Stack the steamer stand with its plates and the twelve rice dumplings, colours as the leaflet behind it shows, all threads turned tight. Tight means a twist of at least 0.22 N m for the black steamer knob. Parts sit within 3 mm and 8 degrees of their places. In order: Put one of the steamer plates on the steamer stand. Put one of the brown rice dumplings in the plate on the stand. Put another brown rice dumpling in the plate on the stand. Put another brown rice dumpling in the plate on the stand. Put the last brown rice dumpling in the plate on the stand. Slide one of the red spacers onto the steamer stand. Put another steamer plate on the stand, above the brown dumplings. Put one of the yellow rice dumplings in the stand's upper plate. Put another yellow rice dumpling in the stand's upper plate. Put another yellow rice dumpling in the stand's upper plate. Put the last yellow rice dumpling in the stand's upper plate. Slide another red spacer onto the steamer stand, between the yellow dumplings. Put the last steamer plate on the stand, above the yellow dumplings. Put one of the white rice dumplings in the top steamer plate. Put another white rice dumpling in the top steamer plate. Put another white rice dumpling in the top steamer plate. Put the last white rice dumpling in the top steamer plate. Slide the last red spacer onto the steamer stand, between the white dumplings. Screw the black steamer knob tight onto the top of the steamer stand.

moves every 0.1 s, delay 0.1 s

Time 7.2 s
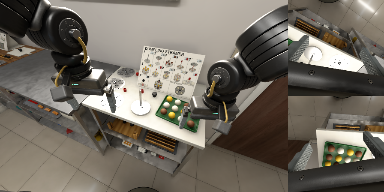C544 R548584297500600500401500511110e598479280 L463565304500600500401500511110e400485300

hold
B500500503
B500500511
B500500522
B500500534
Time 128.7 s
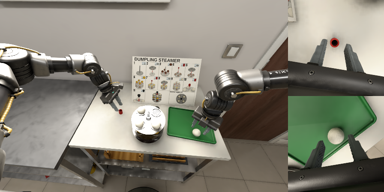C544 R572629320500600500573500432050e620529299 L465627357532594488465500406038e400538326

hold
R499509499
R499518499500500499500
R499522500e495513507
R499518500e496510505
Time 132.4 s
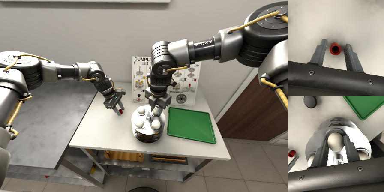C544 R517609335501600501573500432033e569516313 L467637357532594488465500406038e402545327

R500500499500500500517 L500500500500500500462
hold
hold
hold
hold
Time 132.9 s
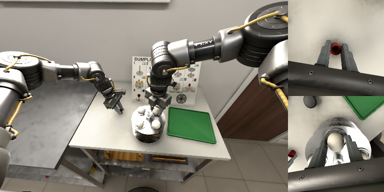C544 R517609335501600501573500432047e569516314 L467637357532594488465500406022e402545327

hold
R501494500 L500493499
R501483500500498500500 L501481499
R503473501500495500500 L505466497501500500500e497475497
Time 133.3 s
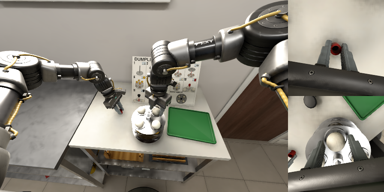C544 R517608334501600500573500432050e569516313 L467636357532594488465500406021e402544327

R507469502500491500500 L510454492
R515475505500488500500 L516449487
R524486509500486501500 L524449483
R533499513499485500500 L531453479
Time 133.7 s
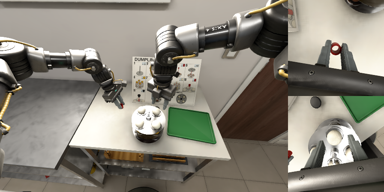C544 R521598336501600501582500442050e572508311 L471618354532594489465501406021e401534326

R538511515499483500500 L536457476
R540519516500482500500 L539461472
R539524515500481500500 L541464470
R538526514500481500500e521511500 L543468468
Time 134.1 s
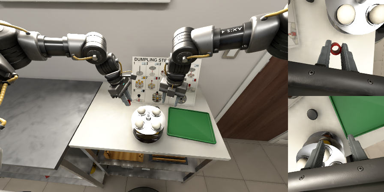C544 R535603342500600500593500463050e582509309 L485602343532594489465501406021e406524325

R535526513500482500500 L543471468
R530524512500485500500 L541476470
R523519509500488500500 L538483473
R514512506500492500500 L529494479e524493502
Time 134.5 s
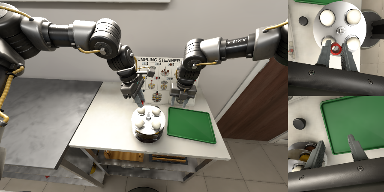C544 R548612346500600499599500485050e589514309 L501591331531594489465501406021e417516326

R506506503 L519504486e517500503
R501501501 L509508493e509504503
L503506497e503504502
hold
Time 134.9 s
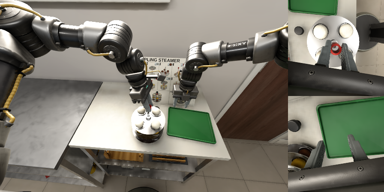C544 R551615348500600499599500490050e591516310 L508592326532594489465500406021e425516327

hold
hold
hold
L500506500499500500500
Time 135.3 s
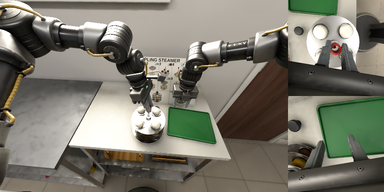C544 R551614348500600499599500490050e591516310 L508592326532594489465501406021e425516327

L500514500
L500522500
L500524500
L500521499
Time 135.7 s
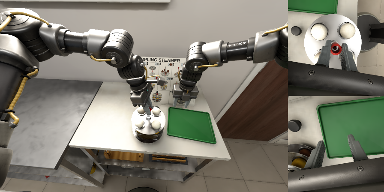C544 R551614348500600499599500490050e591516310 L508598326532594488465500406021e425519328

L500515499
L500507499500500499500
hold
hold
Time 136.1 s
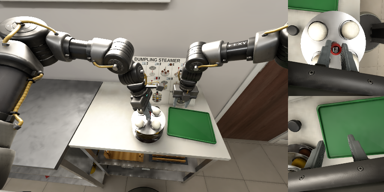C544 R551614348500600499599500490050e591516310 L508603326532594488465500406021e426524330

L501500499
hold
hold
L501500499500500500517
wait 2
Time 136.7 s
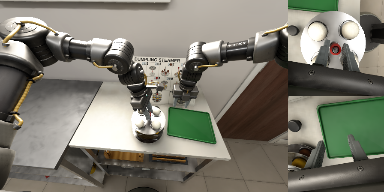C544 R551614348500600499599500490050e591516310 L508603326532594488465500406034e426524330

hold
R498501500 L499498501
R491502503 L496491502
R481505507 L492484502
R470508512 L484483502
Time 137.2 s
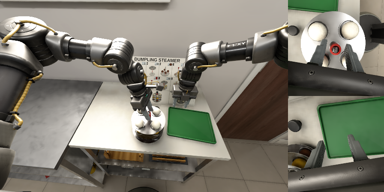C544 R550615348500600499599500490050e590516310 L508602326532594488465500406038e425523329

R462511514501500500500 L475488503
R457514516 L464496504
R456517517 L455503504
R460519515 L450508503e455504487
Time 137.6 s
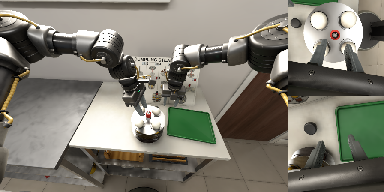C544 R536619353500600500599500490050e577521315 L499597327532594488465500406038e416520327

R467520512 L448511503e455505485
R478520508501499500500 L448513503
R488518505 L449514503
R495511502 L453514502
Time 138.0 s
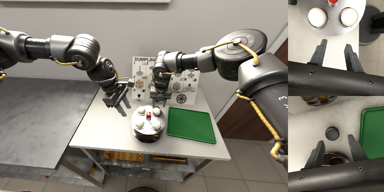C544 R523627359500600500599500490050e562530317 L479601329533594488465500406038e398523322

L459513502
L468511501
L477508501
L487504500
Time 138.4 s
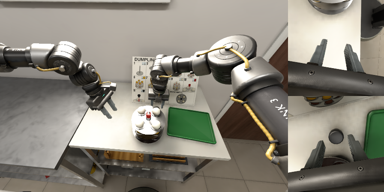C544 R522630359500600500600500491050e561532318 L463607330533594488465500406038e384528315

hold
L500500500
hold
hold
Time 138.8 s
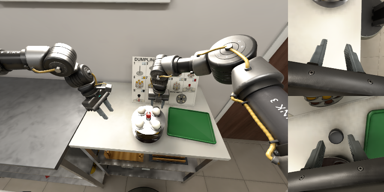C544 R522630359500600501600500491050e561532318 L459608330532594488465500406038e381529314

R500510501
R501520502499500500500
R501524501
R500518501
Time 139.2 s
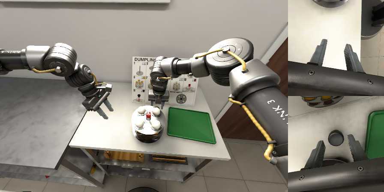C544 R522633360500600500600500491050e560535318 L459608330532594488465500406038e382529314

R500510500
hold
hold
R500499500500500500460
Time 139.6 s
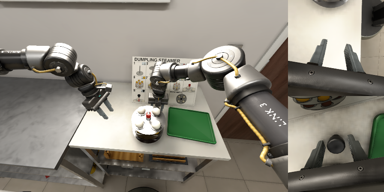C544 R522638360500600500600500491050e559539319 L459608330532594488465500406038e382529314

R500499500500500500460
R500500500500500500460
R500500500500500500465
R500498500
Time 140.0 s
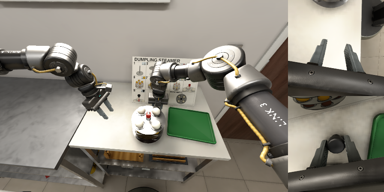C544 R522638360500600500600500491034e559539319 L459608330532594488465500406038e381529314

R500488500500497500500
R500474499500492500500
R499459497500487500500
R498450494500483500500
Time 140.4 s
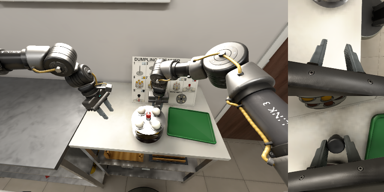C544 R522634360500600500600500495034e560535318 L459608330532594488465500406038e381529314

R496446490500480500500
R494446486500479500500
R492448481500479500500
R490450476500479500500
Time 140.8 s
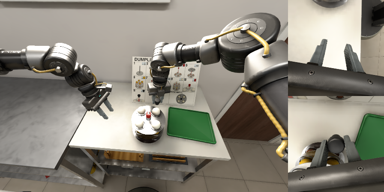C544 R520614356500600500598500521034e561519315 L459608330532594488465500406038e381529314

R487454469499479499500
R485460464499480499500
R482464460499480500500
R481469458499480500500
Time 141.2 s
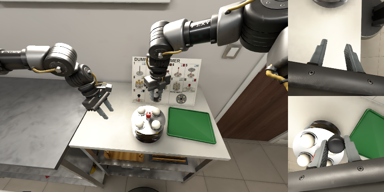C544 R516595345500600501588499547034e562503308 L459608330532594488465500406038e381529314

R483478460499482500500e497475483
R485488465499485500500
R489499475499488500500
R493508486500492500500
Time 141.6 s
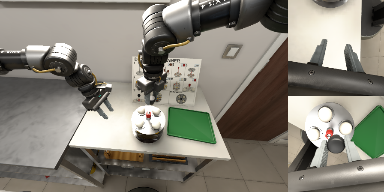C544 R509586330500600500574499567034e561493302 L459607330532594488465500406038e381529314

R497509494500496500500
hold
hold
hold
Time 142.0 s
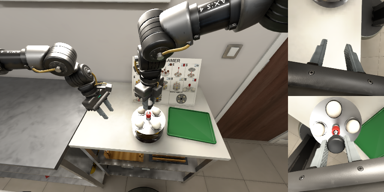C544 R507588326501600500569500573034e560494302 L459607330532594488465500406038e381528314

R500505500500499501500
R500512500
R501518501
R501519500
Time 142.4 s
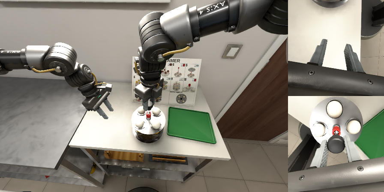C544 R507590326500600500568500573034e561495303 L459607330532594488465500406038e382528314

R500516500
R500511499
R500506500
hold
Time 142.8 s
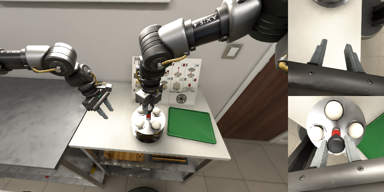C544 R507596326500600500568500573034e560499305 L459607330532594488465500406038e381528314

hold
R501502499500522500500
R501502499500544500500
R501502499500556500500
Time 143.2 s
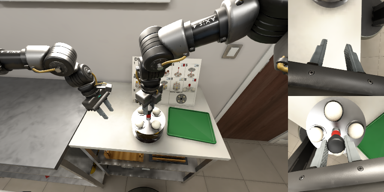C544 R507597327500600500574500568034e560500306 L459607330532594488465500406038e382528314

R501502499500557500500e503510506
R500502499500558500500
R500501499500558500500
R500501499500558501500
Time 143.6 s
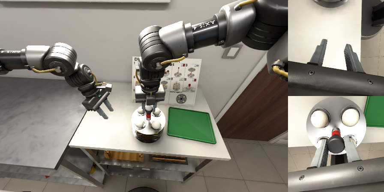C544 R507597327500600500600500497034e562504308 L459608330532594488465500406038e381529314

R500501499500558501500
R500501499500558501500e503510505
R500501499500558501500e500501500
R500501499500559501500
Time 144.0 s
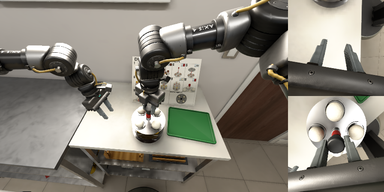C544 R507597326500600500569500428034e563508310 L459608330532594488465500406038e381529314

R500501499500558501500e501502501
R500501499500558501500e500498499
R500501499501558501500
R500501499501558500500e500500500
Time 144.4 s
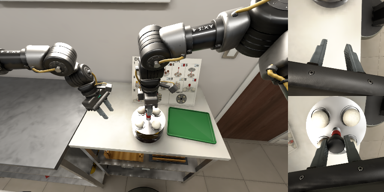C544 R507597326500600500497500400034e563508310 L459607330532594488465500406038e381528314

R500501499501559500500e500499500
R500501499501559500500
R500501499501555500500
R500501499500536500500
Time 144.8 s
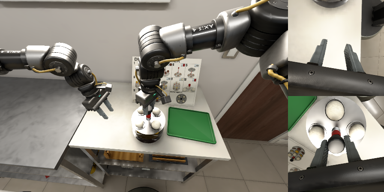C544 R507597326500600500427500431034e563508310 L459608330532594488465500406038e381529314

R500501499500516500500
hold
hold
hold
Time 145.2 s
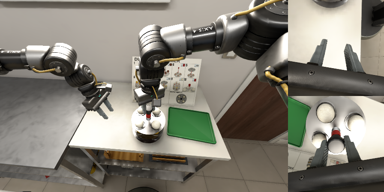C544 R507597326500600500409500458034e564510311 L459608330532594488465500406038e381529314

R500501499500500500510
hold
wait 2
R501500500500488500500e498494497
R501500500500466499500
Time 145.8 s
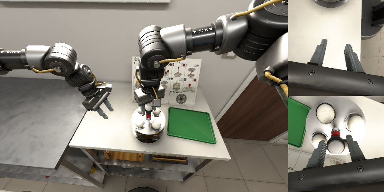C544 R507597326500600500409500458044e564511312 L459608330532594488465500406038e382529314

R500499500500448500500
R499499500500442500500
R500499500500441500500e497487494
R501500500500440500500
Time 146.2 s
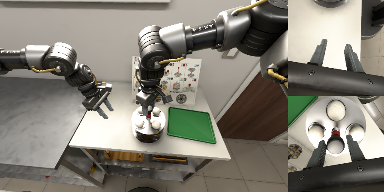C544 R507597326500600500448500415044e563507310 L459607330532594488465500406038e382528314

R501500500500440500500
R500500500500441500500e496489493
R500500500500440500500
R500499500500440500500
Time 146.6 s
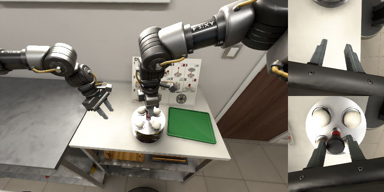C544 R507597326500600500526500404044e561502307 L459608330532594488465500406038e381529314

R500499500500440500500e494488493
R500500500500441500500
R500500500500440500500
R500500499500440500500e494489492
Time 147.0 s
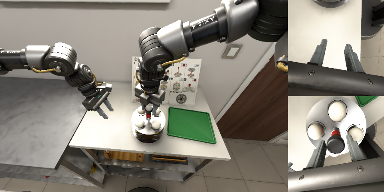C544 R507597326500600500588500453044e559498305 L459608330532594488465500406038e381529314

R500500500500440500500
R500500499500441500500
R500499500500440500500e492489491
R500499500500440500500
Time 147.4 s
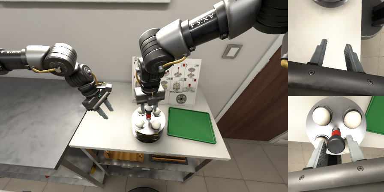C544 R507597326500600500595500532044e556494302 L459608330532594488465500406038e382529314

R500500500500441500500e496495495
R500500499500441500500
R500500500500440500500e501501501
R501499500500440500500
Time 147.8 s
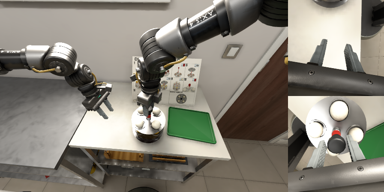C544 R507597326500600500542500591044e554491299 L459607330532594488465500406038e382528314

R501500500499441500500e502502502
R500500500500440500500
R500500500500440500500e501503502
R500500500500440500500
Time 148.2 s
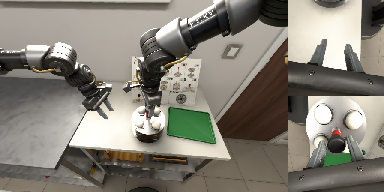C544 R507597326500600500462500593044e554491299 L459607330532594488465500406038e381528314

R500500500500441500500
R500500500500441499500
R500500499500453499500
R500500500500473500500
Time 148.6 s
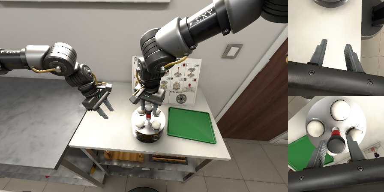C544 R507597326500600500407500536044e552490298 L459607330532594488465500406038e381528314

hold
hold
R501500500500501500460
R500500499500501500460
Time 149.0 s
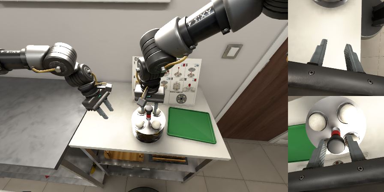C544 R507597326500600500401500513044e551489297 L459607330532594488465500406038e381528314

R500499499500500500460
R500499499500500500490
R500499499500512500490
R500499499500534500490
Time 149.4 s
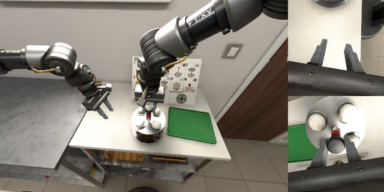C544 R507597326500600500401500514034e551489297 L459607330532594488465500406038e382528314

R500499499500552500500
R500499499500560500500
R500499499500561500500
R500499499500561500500
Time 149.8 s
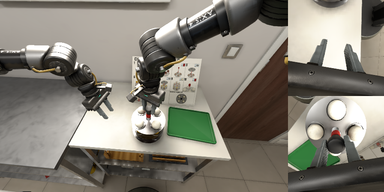C544 R507597326500600500426500567034e554492300 L459607330532594488465500406038e381528314

R500499499500560501500
R500499499500560501500e509509507
R500499499500561501500
R500499499500561500500
